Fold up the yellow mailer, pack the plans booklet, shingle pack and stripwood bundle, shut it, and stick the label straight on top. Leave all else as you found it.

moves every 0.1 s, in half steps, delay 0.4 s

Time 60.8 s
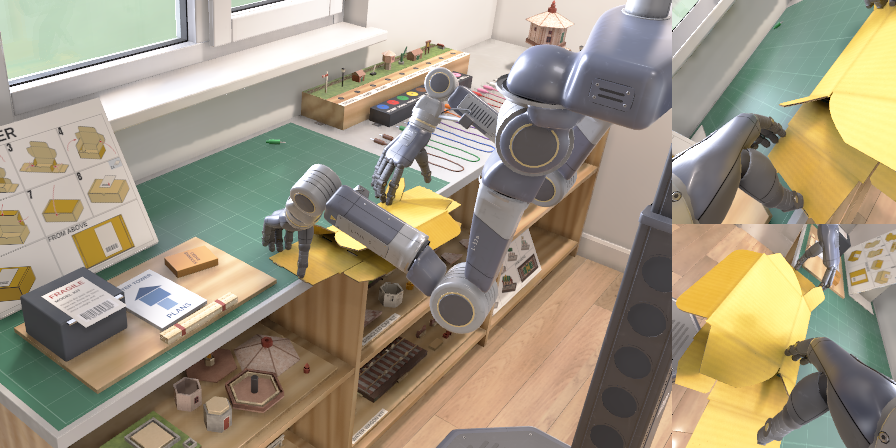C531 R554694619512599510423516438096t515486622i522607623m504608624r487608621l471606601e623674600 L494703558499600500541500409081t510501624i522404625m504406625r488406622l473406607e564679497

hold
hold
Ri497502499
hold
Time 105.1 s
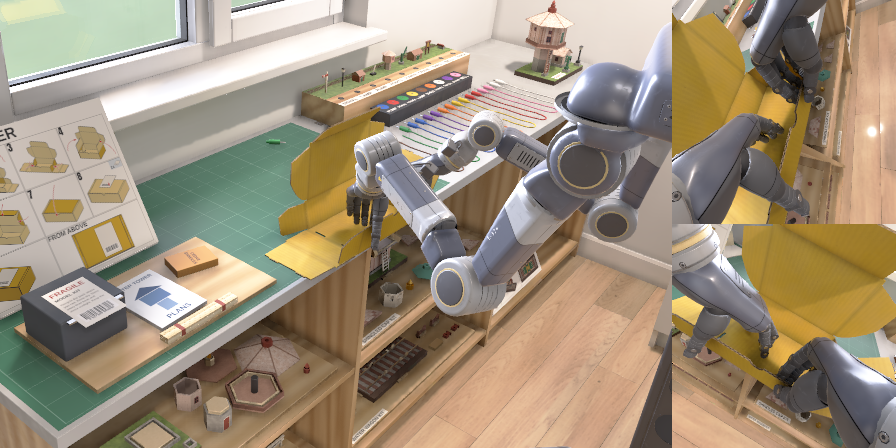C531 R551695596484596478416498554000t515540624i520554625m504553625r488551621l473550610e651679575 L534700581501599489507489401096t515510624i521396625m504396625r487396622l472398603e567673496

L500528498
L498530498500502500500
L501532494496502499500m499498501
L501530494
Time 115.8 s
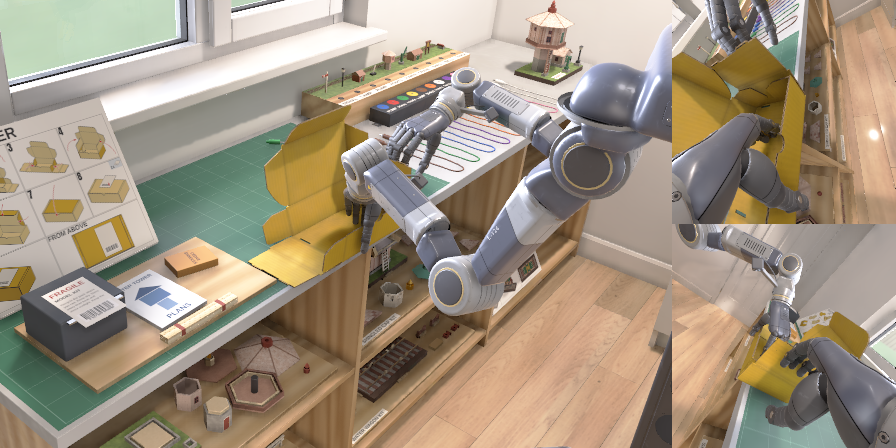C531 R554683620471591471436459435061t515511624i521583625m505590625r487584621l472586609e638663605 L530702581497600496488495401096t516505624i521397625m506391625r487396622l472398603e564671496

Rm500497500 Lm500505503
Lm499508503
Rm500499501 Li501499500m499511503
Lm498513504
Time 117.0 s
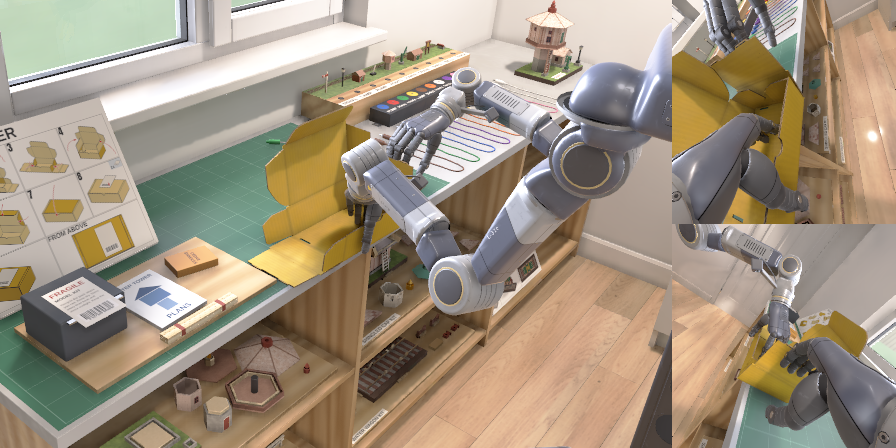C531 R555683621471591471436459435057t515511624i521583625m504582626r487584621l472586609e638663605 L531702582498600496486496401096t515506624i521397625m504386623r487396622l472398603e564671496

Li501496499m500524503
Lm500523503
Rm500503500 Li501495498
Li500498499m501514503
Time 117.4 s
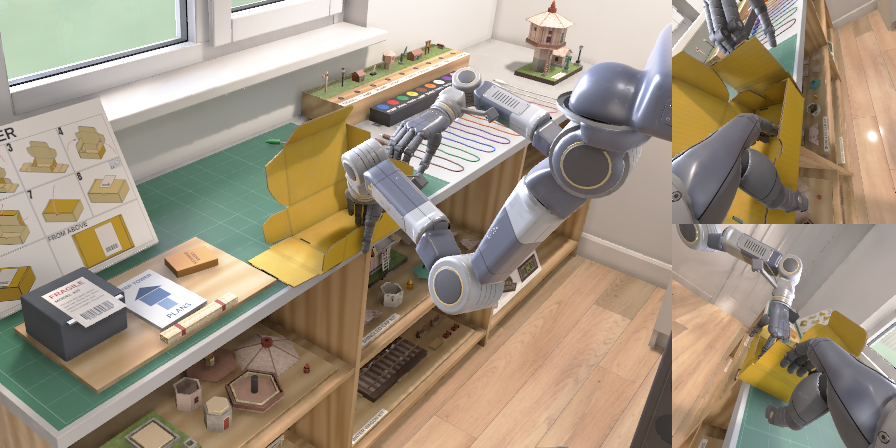C531 R555683621471591471436459435056t515511624i521583625m504582625r487584621l472586609e638663605 L531702582498600496486496401094t515506624i521399626m503395624r487396622l472398603e564671496

Rm500503501 Lt500499500i499500500m501508503
Li499500500m501504503
Lt500499500m500501503
Lm500498504
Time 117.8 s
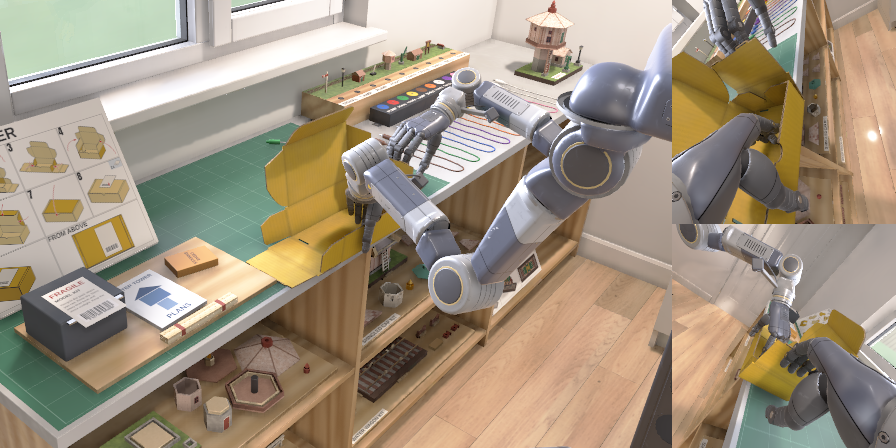C531 R555683621471591471436459435057t515511624i521583625m504583625r487584621l472586609e638663605 L531702582498600496486495401088t515506624i522397625m503409624r487396622l472398603e564671496

Lm500495504
Lm500493504
Rm500502500 Lt499500500m500490503
Lm500487502
Lm500485501
Lm500483501
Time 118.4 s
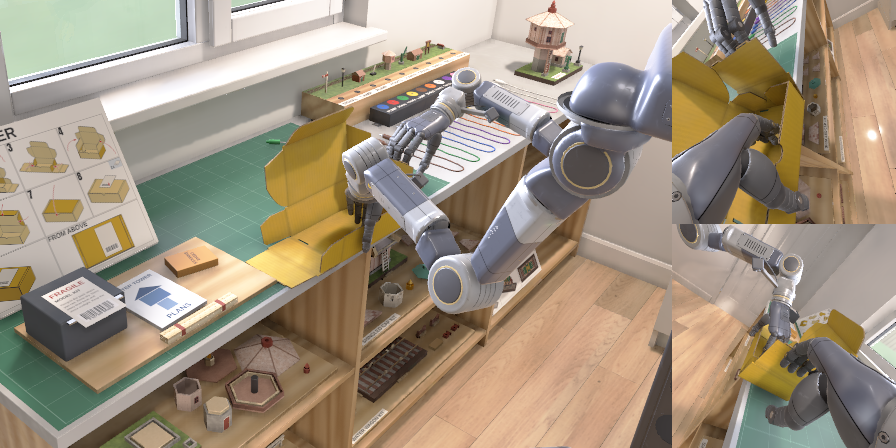C531 R555683620471591471436459435057t515511624i521583625m504583625r487584621l472586609e638663605 L531702582497600495486495401087t516505624i521397625m504409626r487396622l472398603e564671496

Lm499482500
Rm501502500 Lm499480500
Lt498500500m499478499
Lm499477499
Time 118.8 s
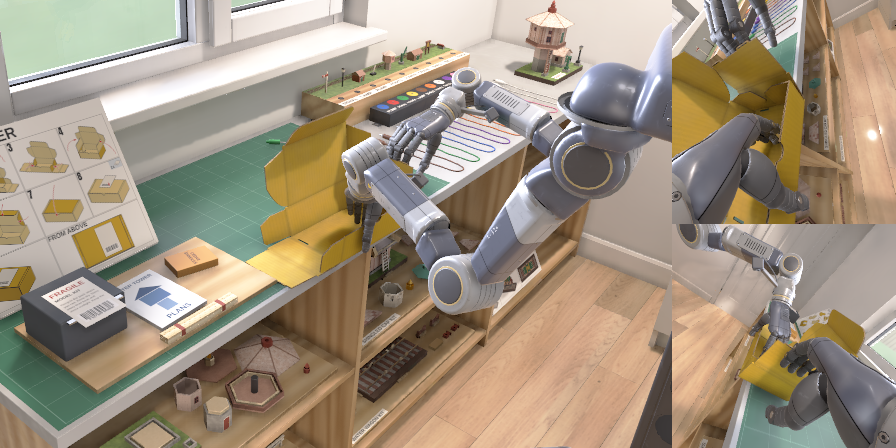C531 R554683620471591471436459435057t515511624i521583625m504583625r487584621l472586609e638663605 L531702581497600495487495401088t516505624i521397625m505407626r487396622l472398603e564671496

Lm499476498
Lm498475498
Lm498474497
Lm498473497
Lm498473496
Lm498472495
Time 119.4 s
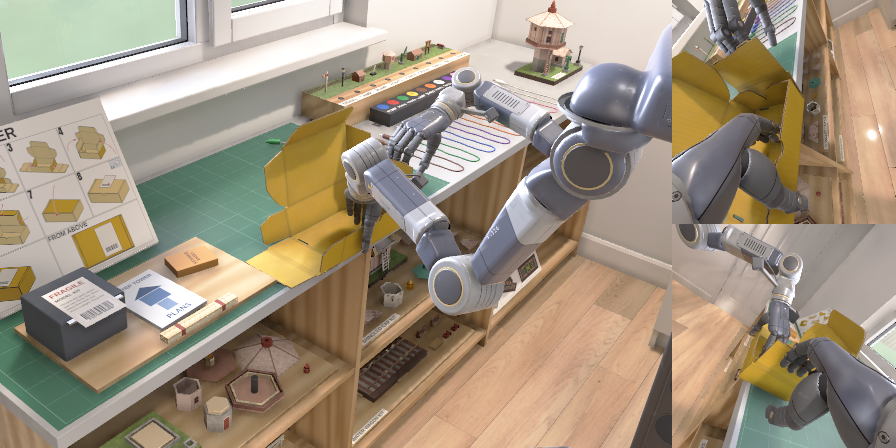C531 R554683620471591471436459435057t515511624i521583625m504583625r487584621l472586609e638663605 L531702581497600495487495401090t515506624i521397625m505404626r487396622l472398603e564671496

Lt500499500m498474495
Rm500502500 Lt501500500
Lm499488498
R505506503498506502500 Li501500500m500505502
R520516510495520505500 Lt499500500m501516504
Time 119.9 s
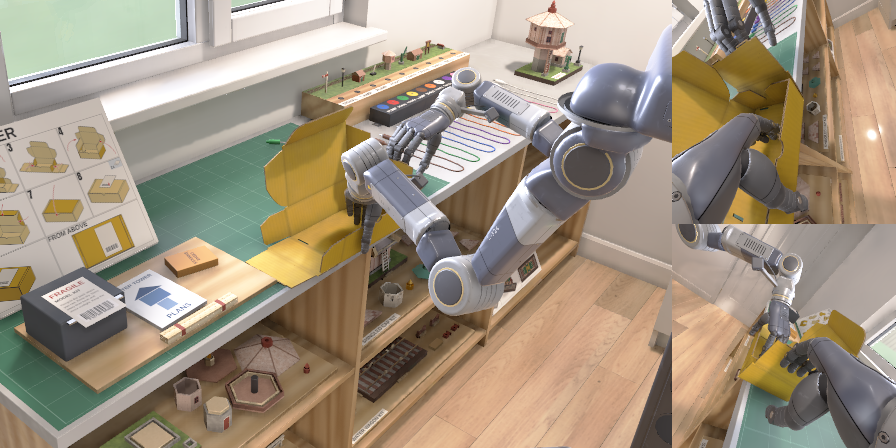C531 R554683620471591471436459435057t515511624i521583625m504583625r487584621l472586609e638663605 L531702581497600495487495401096t515506624i521397625m504392624r487396622l472398603e564671496

R531528517492528511500t500501500i500499500m499500500r500499500l500499500 Lm501518504
R535534520491530514500m499499500 Lm501518503
R533540519490530516500t500502500m500499500r500498500l500498500 Lm501518503
R531544519490528516500t501509500i500496500m500498500 Li501498499m501519503
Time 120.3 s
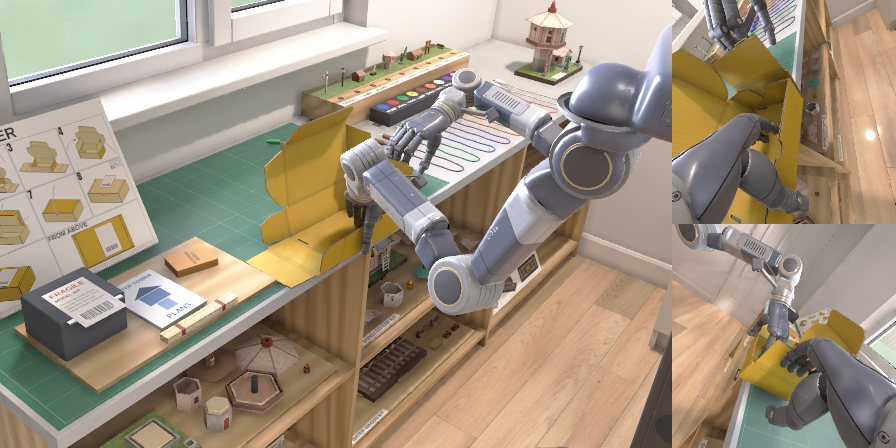C531 R555683621469591471434458438057t515511624i521583625m504584625r487584621l472586609e641666603 L531703581498600495486495401096t516506624i520397625m503379622r487396622l472398603e564671496

R532530523492526511500t501515499i500492500m500496500 L507526495488496499500i501497499m501519503
R538494533498526500500t500499500i500499500m500498500 L513526497488486499500m501518503
R533462529504526489500t499496500i500501500m500498500r500498500l500499500 L517526495486478499500i501496499m501517503
R514442511506524479500i500502500 L518526493486474497500m500517504
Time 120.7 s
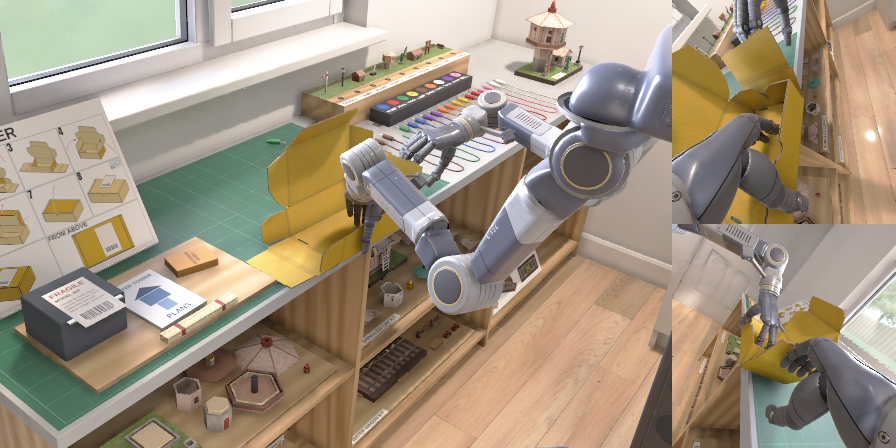C531 R562691625453584474427446458055t515512624i521582625m504583625r487582621l472584609e649674592 L531702581498600495486495401096t516506624i521398625m503388623r487396622l472398603e564671496

R496434497506522473500t500499500i500499500m500498500r500497500l500498500 L518526493488472498500
R488432491506520473500 L516526491486472497500m500516504
R482436490505522475500t500502500m500499500r500498500l500498500 L516528491486474497500i499501500m500516504
R475446491503526476500t501508500i500496500m500498500 L516528491487474495500
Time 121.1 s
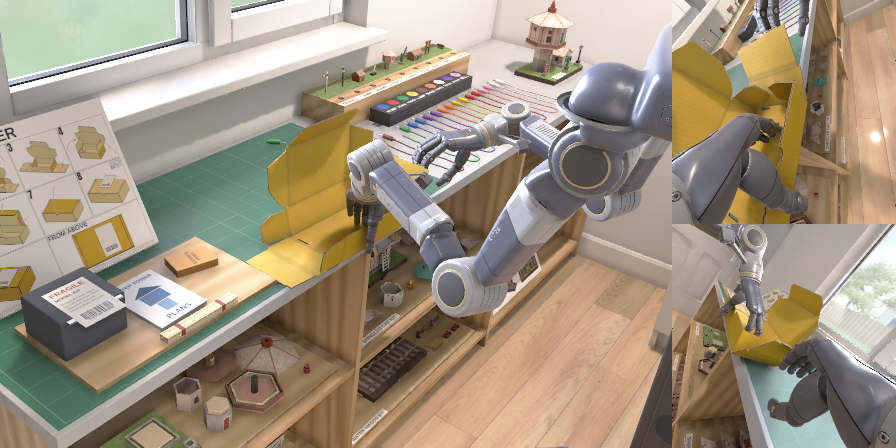C531 R569688632450585483419448474049t515516624i521579625m504580625r487581621l472583609e653676587 L533702583499600495499495400096t515506624i522396625m504394623r487396622l472398603e567673495

R469456491500530480500t500502500i500499500m500499500r500499500l500498500 L516520493487476495500t500502500i499501500m499515504
R465464493497532485500t500507499i500495499m500497499 L513506499487482495500t500504501
R463472492496532489500t500497500i500501500m500499500 L509492504487488495500
R463476492496532491500i500501500 L507480506489492496500t500502500
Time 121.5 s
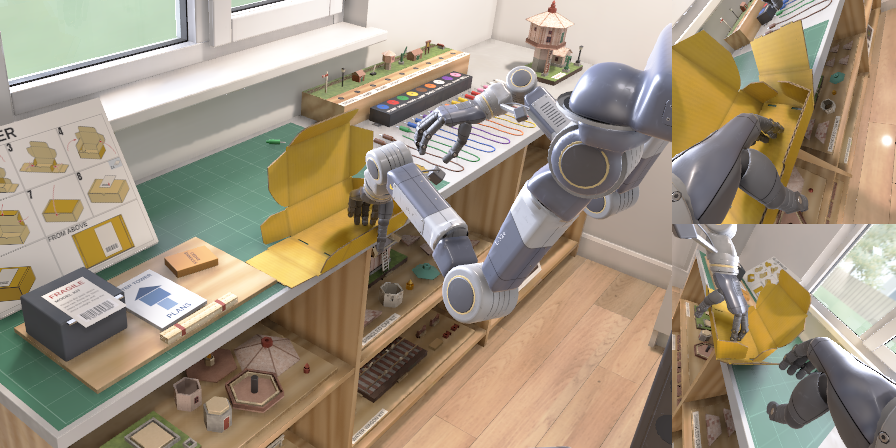C531 R567674631467594495407467487047t515516624i521578625m504579625r487578621l472581609e650674591 L536702584500600496519496402095t515506624i521395624m505396624r487396622l472398603e572675494

R463478492496534491500r500499500 L498474500495490497500m500503501
R465480493498534491500 L483478484498486500500m500490498
R463482492497534493500 L471490472498484500500m500487497
R461484492495534493500 L465498464500484500500m500489497
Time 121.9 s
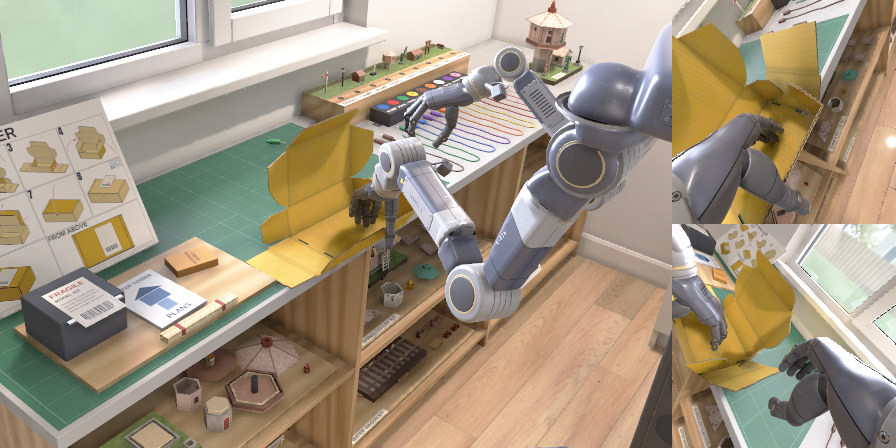C531 R559667629478597499403478511041t515520624i521575625m504576625r487578621l472579609e643671595 L538701585502600492531491405092t515510624i521396624m504408628r487396622l472398603e570674497

R460484494495534493500i500499500l500499500e460474516 L468506467500488500500
R462484494495534493500 L480518477
R462484494498534491500 L490526490m500499500
R462484494498534491500 L495526495500504500500
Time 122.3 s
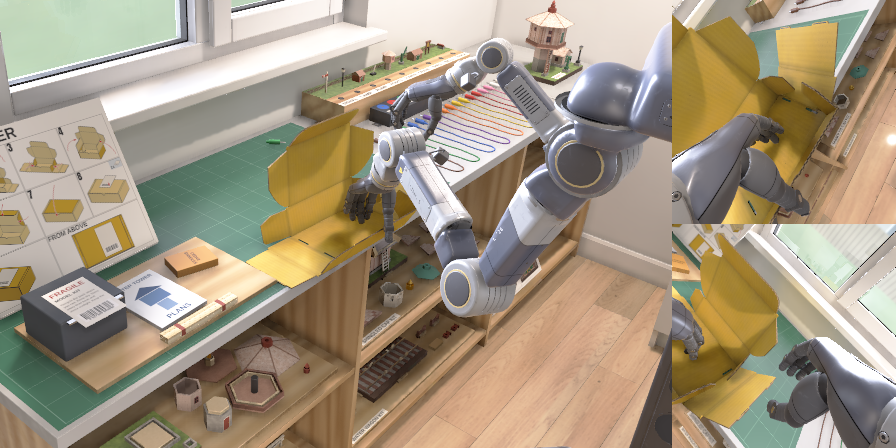C531 R551663628484599501408485537044t515517624i521577625m504577625r487577621l472579609e635667597 L533697581504599491541490409096t515510624i521396624m504400626r487396622l472398603e570674496

R462484494495534493500t500501500 L499526496
R462484494495534493500 L501530496500504500500
R460484496498534491500t500503500i500499500m500499500r500499500 L499534494496510499500t499498501
R458486497498534491500t500507500i500497500m500498500 L494532491495522497500t499497501
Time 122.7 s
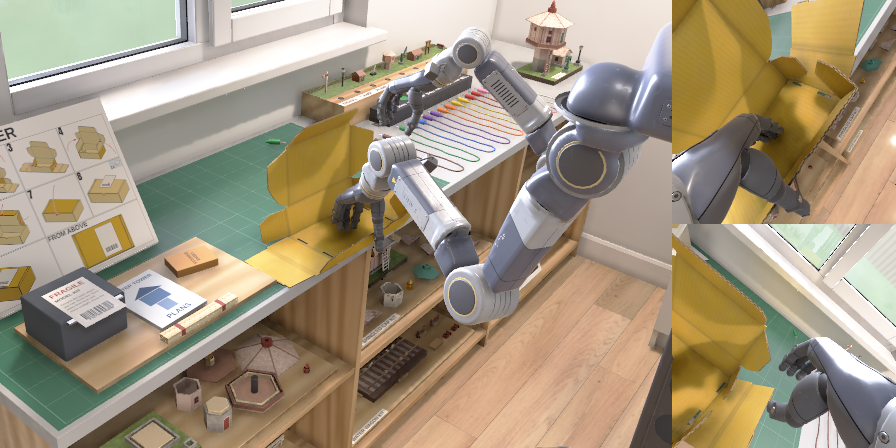C531 R542659627491600502420492560044t515517624i521576625m504577625r487577621l472578609e625660599 L529701577505599491544490411096t515511623i521396624m504397625r487396622l472398603e571675494

R457486499495534493500t499500500i500499500m500499500 L490530490493530494500m500497502
R460484498495534493500t500498500 L488528487491532494500t499497501m500496503
R468486497497528493500i500501500 L493528486489526494500m500494503
Ri500501500 L498528489489514494500t498499500
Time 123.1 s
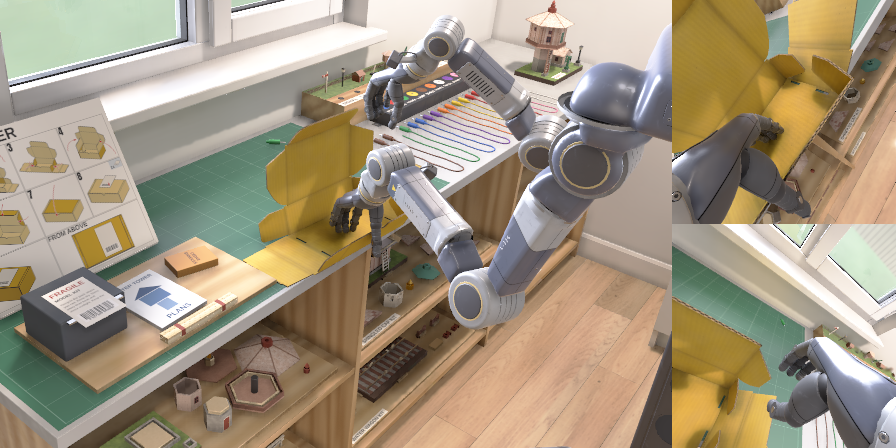C531 R534656626498600501439498579042t515519624i521575625m504576625r487577621l472578609e612650598 L528702577501600494539494408096t516512623i521396624m504399624r487396622l472398603e572675493

R496500499500504500500 Lm499494502
R500502502 Lm499494502
R500500502 Lm498493502
Lt499501500
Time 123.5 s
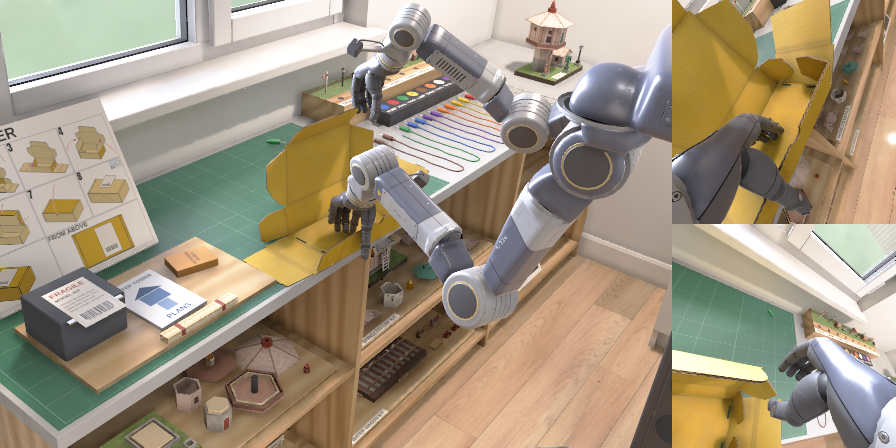C531 R527653625503600498458503591042t515518624i521575625m504575625r487576621l472578609e604641596 L525702576499600495520495402096t516509624i521396624m505399624r487396622l472398603e569674493

Lm498492502
R500502502 Lt500501500
Lm498491502
Lm497491501
R500500502
